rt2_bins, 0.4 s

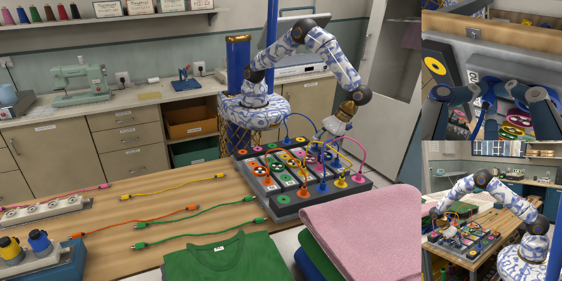R 495 81 66, -25 -38 -89, 91 -41 -8, 10, tips 0 -14 143, 9 6 142, -12 6 144. Base. Camera 1236 -549 612, -85 21 -48, 28 96 -7

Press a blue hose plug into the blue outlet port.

0 128 128 121 153 113 126 202 127 128 128 127 133 134 133 127 120 128 128 128
